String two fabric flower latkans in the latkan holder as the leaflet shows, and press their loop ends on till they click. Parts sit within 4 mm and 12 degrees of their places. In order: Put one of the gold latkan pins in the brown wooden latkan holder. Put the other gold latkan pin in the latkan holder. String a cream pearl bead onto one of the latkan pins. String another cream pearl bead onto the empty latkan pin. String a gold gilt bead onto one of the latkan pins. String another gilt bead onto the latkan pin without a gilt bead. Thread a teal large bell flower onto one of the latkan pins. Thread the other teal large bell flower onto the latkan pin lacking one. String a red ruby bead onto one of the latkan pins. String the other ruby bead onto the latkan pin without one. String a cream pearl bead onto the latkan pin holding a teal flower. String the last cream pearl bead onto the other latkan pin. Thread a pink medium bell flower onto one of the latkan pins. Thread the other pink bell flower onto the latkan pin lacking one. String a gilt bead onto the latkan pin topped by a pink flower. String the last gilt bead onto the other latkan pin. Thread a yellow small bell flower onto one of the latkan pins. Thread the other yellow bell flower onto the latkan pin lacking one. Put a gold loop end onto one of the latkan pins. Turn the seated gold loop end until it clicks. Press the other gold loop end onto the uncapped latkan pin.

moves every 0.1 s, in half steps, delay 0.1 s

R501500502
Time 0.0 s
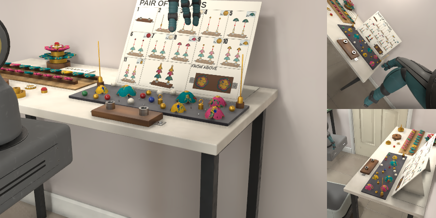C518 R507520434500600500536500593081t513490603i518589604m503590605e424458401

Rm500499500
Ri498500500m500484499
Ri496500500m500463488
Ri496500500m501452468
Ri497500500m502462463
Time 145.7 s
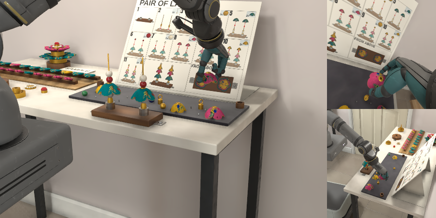C518 R526562511477596514578509562031t513507605i512566606m505537560e473488432

R388420435498492501500
R386424436498492501500
R389428437498492501500
R400440444
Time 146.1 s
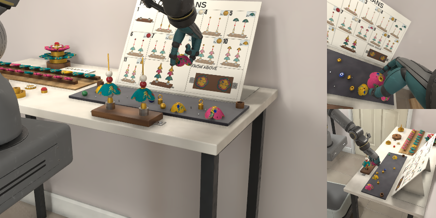C518 R508549500478597513575509566031t513507605i512566606m505537560e460470420

R416454453
R444472470
R467484482499498503500
hold
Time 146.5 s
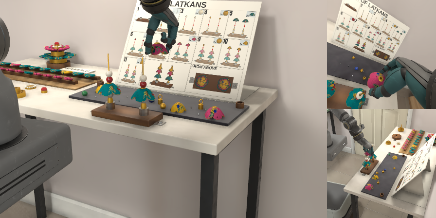C518 R495542493477597512574509567031t513507605i512566606m505537560e444461414

hold
R498500501
hold
hold
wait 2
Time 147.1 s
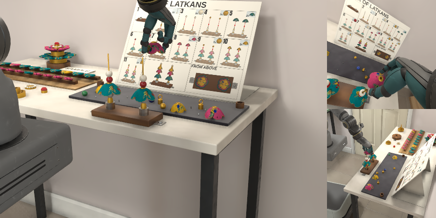C518 R494541492476596512573510567031t513507605i512566606m505537560e442461413

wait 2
R481498495500490500500
R464500488500482500500
R455506486500480500500
R464514488500484500500
R478522494
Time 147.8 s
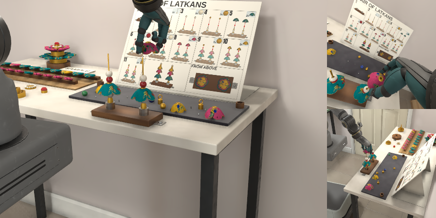C518 R490541491476597510568510572031t513507605i512566606m505537560e439460412

R490526499
R498524501
R501522502
R505520502
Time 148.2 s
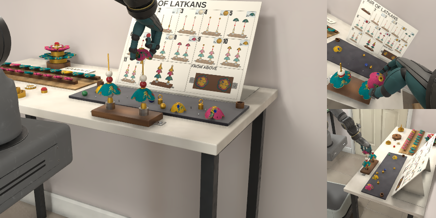C518 R487545490475596509565510575031t513507605i512566606m505537560e439460412

R506518503
hold
hold
hold
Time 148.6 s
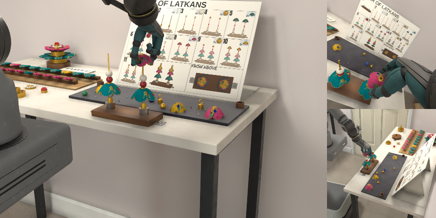C518 R487548491475596509566510575031t513507605i512566606m505537560e442461412

hold
R500520500
R499538498
R499552498
R500550500
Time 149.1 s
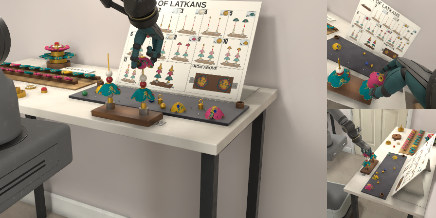C518 R487551490475596509566510575031t513507605i512566606m505537560e444461412

R500536500
hold
hold
hold
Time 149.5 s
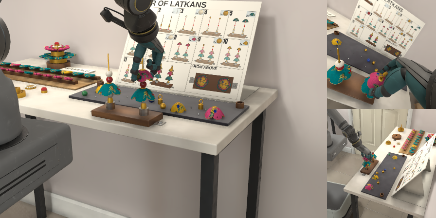C518 R487557490475596509565510575031t513507605i512566606m505537560e449463413

hold
Rt499501500i500499500
R501500502t500499500i500499500
Ri500501500
Rt500498500i500502500
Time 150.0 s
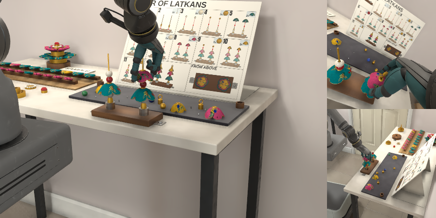C518 R487557490475596509566510575032t512507605i512566606m505537560e449463413

R500500500t500498500i500503500
Rt500497500i500504500
Rt500496500i500508500m500500501
Rt500498500
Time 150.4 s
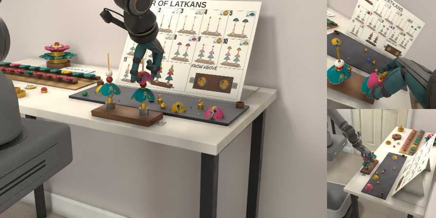C518 R487557490475596509566510575036t512504605i512569606m505537560e449463413

Rt501500500m500500502
Rt500501500
R500484500
R500456500t500510500i501491500m500500499
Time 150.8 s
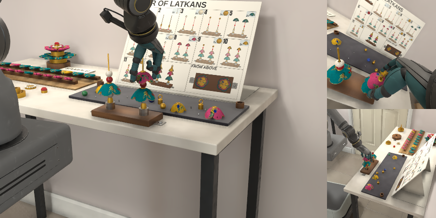C518 R487557490475596509566510575040t513504605i512575606m505537562e449463413

R516428500499496498500t500501500i501500500m500499500
R543412499497490495500t501505500i501496500
R578426500497482490500t500498500i500502500m500500501
R607458499497478486500
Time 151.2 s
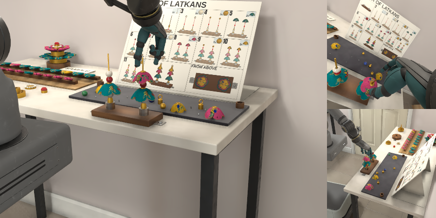C518 R491546490477597508564509577033t513508605i513572606m505536562e444461412

R622504500496474481500
R622544500497472479500
R613572501497470479500
R601590500499468478500
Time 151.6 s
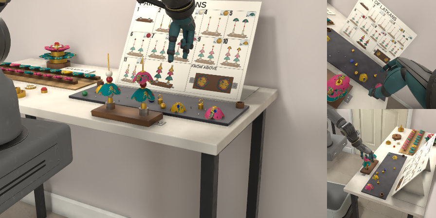C518 R510547490486599503552505585035t512507605i513572606m505537563e456467411

R592602501500470479500
R585608500501472481500
R577602502502478483500
R567584501502484487500
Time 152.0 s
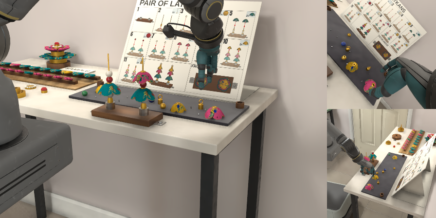C518 R526563490496600501537501593035t512507605i513572606m505537563e472480411

R549560502
R532536500
R516518500
hold
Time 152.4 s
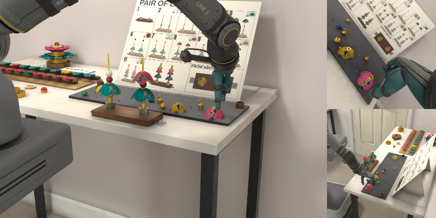C518 R534573490500600502532498595035t512507605i513572606m505537563e480491412

hold
hold
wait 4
R487512505500498500500
R475526509
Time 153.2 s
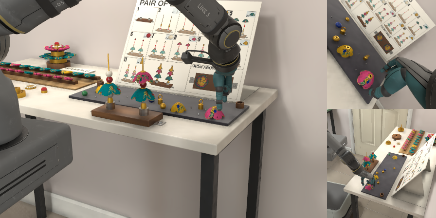C518 R534573490500600502532498595035t512507605i513572606m505537563e481492412

R471532509
R479530507
R489522504
R495516503
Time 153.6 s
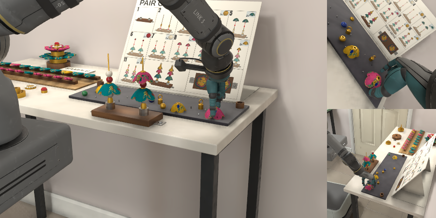C518 R530578491500600502531498595035t512507605i513572606m505537563e481492413

R498510501
hold
hold
hold
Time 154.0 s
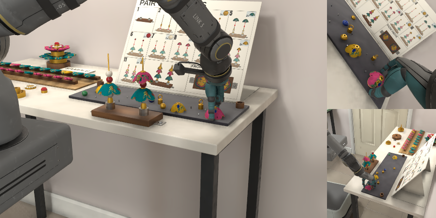C518 R530580492500600502531498595035t512507605i513572606m505537563e482493413

Rt500502500
Rt500504500i500497500
hold
Rt500503500
Rt500503500i500497500
Rt500503500i500496500
Rt500503500
Rt500504500i500496500
Rt500501499i500498499m500500499
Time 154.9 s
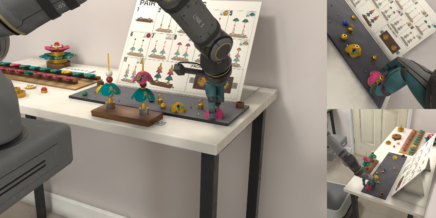C518 R530580492500600502531498595028t513512605i513567606m505537563e482493413

hold
R500500500498500501500m500500498
R501498502492498502500t500502500i500498500
R501496502486500503500e496498521
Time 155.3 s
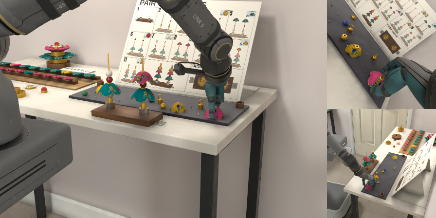C518 R530580492500600502531499595028t513511604i513566605m505537561e482493413

R498496497m500500499
R494498490492500502500
R497498479
R501498474498500501500
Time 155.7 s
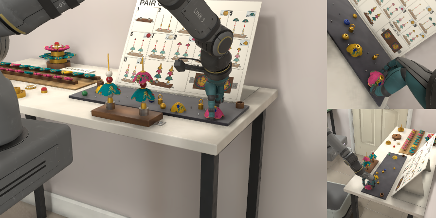C518 R530580491499600495531505595027t513512604i513566605m505537560e481493415

R504498479498508501500
R506498490498518501500
R506500499497528502500
R505500502497534502500
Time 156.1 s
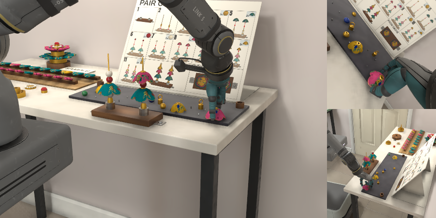C518 R530579487498600495536506593027t513512604i513566605m505537560e480491414

R506498503495538503500
R506498503495542503500i500498500
R506498503495544503500
R508498502495548503500
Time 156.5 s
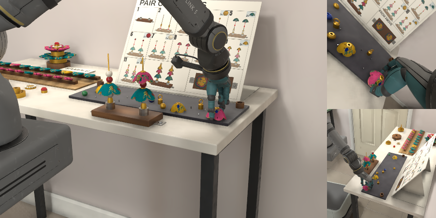C518 R531579488495600493555509583027t513512604i513566605m505537560e477487420

R510498501495550503500
R511498503495550503500
R511498503495550503500
R510496501496550505500
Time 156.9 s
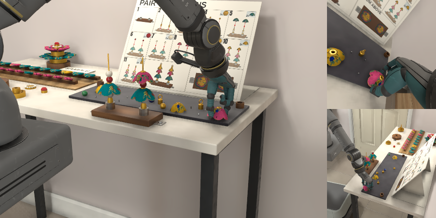C518 R532579488490599492576512564027t513512604i513566605m505537560e471484430

R510496501496548505500
R510498501497546504500
R508498502497542504500i500498500
R507498501497540504500t500503500
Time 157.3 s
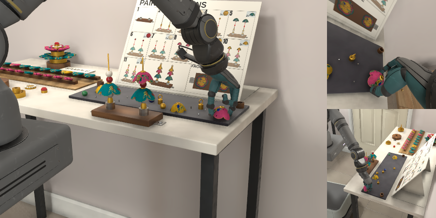C518 R534579488486599494590516541027t513512604i513566605m505537560e466484439

R504498500497536504500
R504500500497530504500
R503500501499520503500t500502500
hold
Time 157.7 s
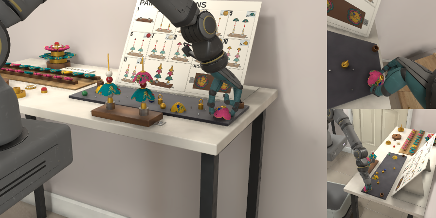C518 R535579488482598496596518523027t513512605i513566605m505537560e463486444

hold
hold
R505500504
R509500508
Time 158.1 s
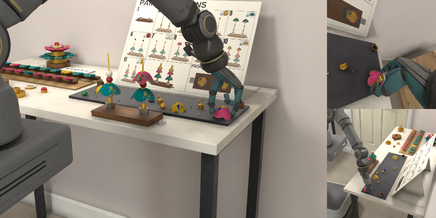C518 R535579488482598496596518520027t513512605i513566605m505537560e463486445

R513500511
R514500513
R513500515
R513500518
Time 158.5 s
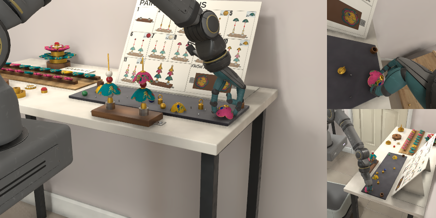C518 R537579490482598496596518520027t513512605i513566605m505537560e464488446

R508500518
R504500519500498500500
R498500517500492500500
R497498515500482500500
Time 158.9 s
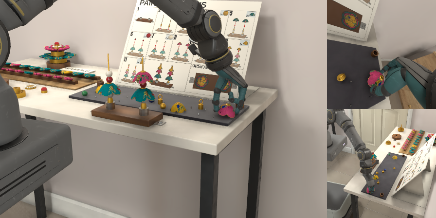C518 R538579493482598496596518521027t513512605i513566605m505537560e465490447

R499498514500472500500
R500500516500466500500
R500500521500460500500
R498500522500458500500
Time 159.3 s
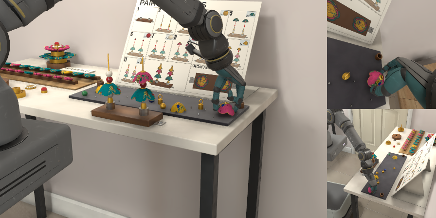C518 R538579495483598493592519535027t513512605i512566605m505537560e467491446

R499498523502456499500
R498500522500456500500
R500500521500458500500
R499500519500460500500
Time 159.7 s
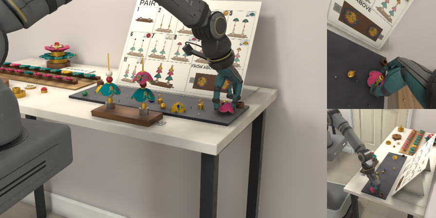C518 R537579499485598489581518556027t513512605i513566605m505537560e470493442

R498500517500464500500
R498500517501470502500
R500500516501480502500
R501500518
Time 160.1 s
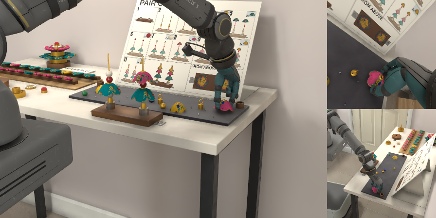C518 R537579502487598486568519571027t513512605i512566605m505537560e474495440

R503500517
R504500519
R502500520501500497500
R499500523504500495500
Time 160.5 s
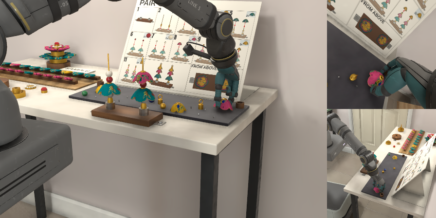C518 R538579505487598486566519573027t513512605i513566605m505537560e475498441

R497500527506500494500
R496502530508500493500
R498502533508500493500
R497502536508500493500
